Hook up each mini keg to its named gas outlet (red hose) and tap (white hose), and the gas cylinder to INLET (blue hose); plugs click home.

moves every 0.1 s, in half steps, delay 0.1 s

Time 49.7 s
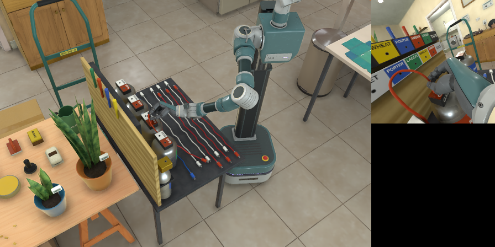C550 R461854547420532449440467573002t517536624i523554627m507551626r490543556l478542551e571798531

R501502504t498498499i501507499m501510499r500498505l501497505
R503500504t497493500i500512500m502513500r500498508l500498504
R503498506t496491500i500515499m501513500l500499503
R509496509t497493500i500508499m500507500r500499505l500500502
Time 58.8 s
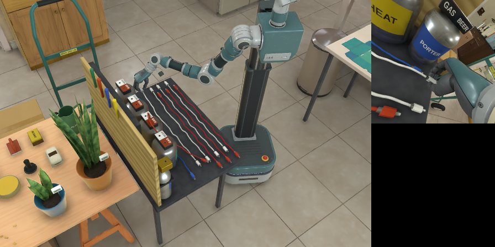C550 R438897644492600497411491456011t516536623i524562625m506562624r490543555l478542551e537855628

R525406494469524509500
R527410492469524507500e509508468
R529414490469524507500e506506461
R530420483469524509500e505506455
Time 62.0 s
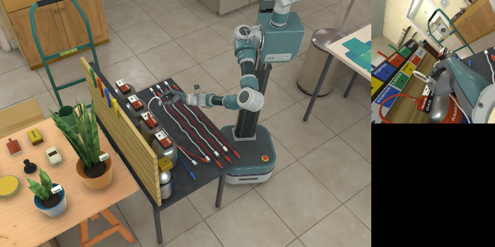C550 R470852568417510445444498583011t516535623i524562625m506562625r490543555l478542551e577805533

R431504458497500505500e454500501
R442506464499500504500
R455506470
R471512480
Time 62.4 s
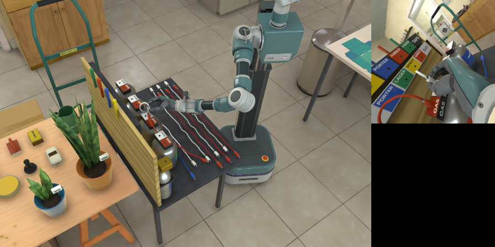C550 R457854559417507445444498583011t516535623i524562625m506562625r490543555l478542551e569806534

R482514489
R493510497
hold
hold
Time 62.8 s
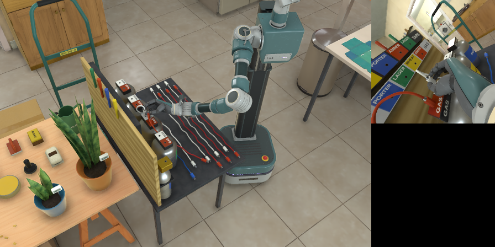C550 R455856557417507445444498583011t516535623i524562625m506561625r490543555l478542551e567807534

R502498502
hold
hold
R501498504
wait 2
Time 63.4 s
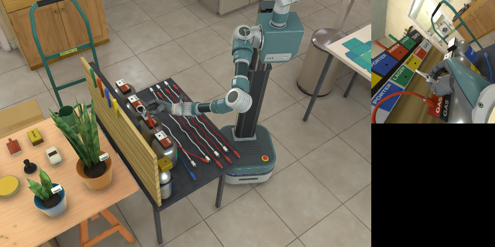C550 R455856558417507445444498583011t516535623i524562625m506562625r490543555l478542551e567808534

R503498504
hold
hold
hold
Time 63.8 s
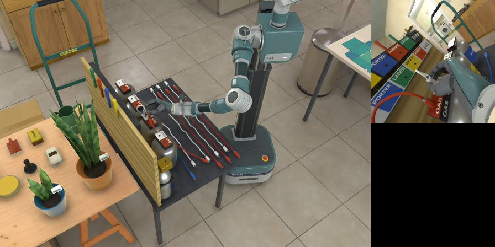C550 R455856558417507445444498583011t516535623i524562625m506562625r490543555l478542551e567808534

hold
hold
R502502500500500502500
R504506499
R504508499502500502500
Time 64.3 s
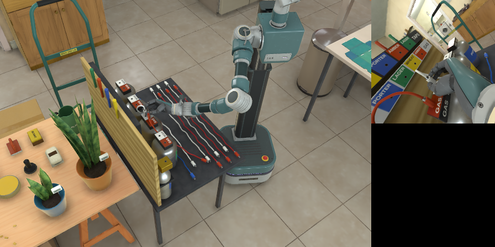C550 R455857558417507445444497583011t516535623i524562625m506562625r490543555l478542551e567808535

R502508500
R502510500
R502512502
R504510499
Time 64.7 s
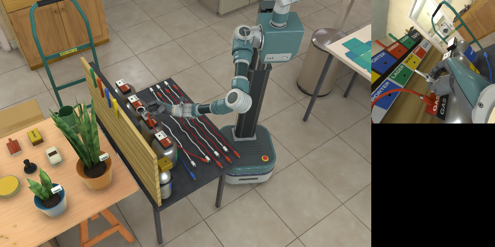C550 R455859557417507445445496583011t516536623i524562625m506562625r490543555l478542551e567810535

R504508497
R502506500
R501504504i498491498m500490496
R500502502
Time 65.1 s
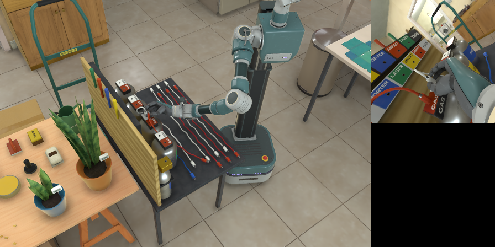C550 R455859557417506445445496583011t516536623i524562625m506562625r490543555l478542551e567811536

hold
R502500500
hold
hold
R502510500507498503500t502526489i498486495m499487494e492508503
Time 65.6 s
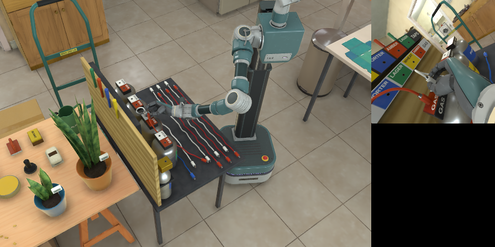C550 R455859557417507445445496583011t517536623i524562625m507562625r490543555l478542551e567810535

R502518500511498508500t502528487i497485494m499485493
R504520499511500506500t502529487i497483494m499484493
R504518499509500503500t500528487
R502512502504500501500t499528487
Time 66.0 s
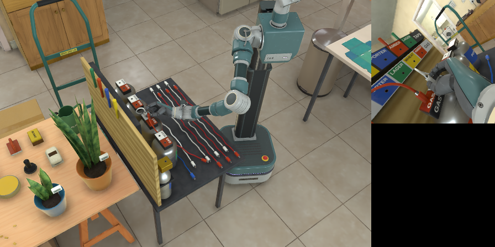C550 R455861557417506445445487582010t519537623i523563626m508561625r490543555l478542551e566814537

R500512502502500500500
R498512502502500500500i497482493
R498512500504500499500
Rt497528486
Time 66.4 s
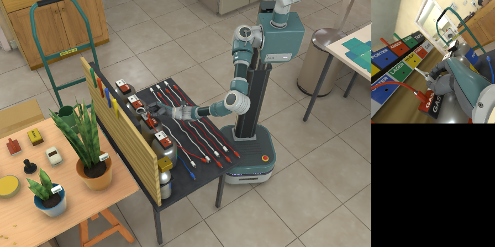C550 R455861558417505445445485582010t520537623i523563625m508561625r490543555l478542551e565815537

R502510498
R502504498493500493500
R502496500488500488500t495527487
R500496500491500491500
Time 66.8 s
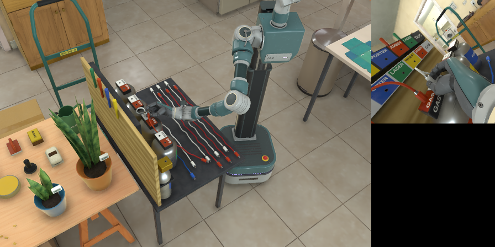C550 R455861558417506445445488583010t519537623i522563625m508561625r490543555l478542551e565814537

R500498500495500497500
Ri499484494
hold
hold
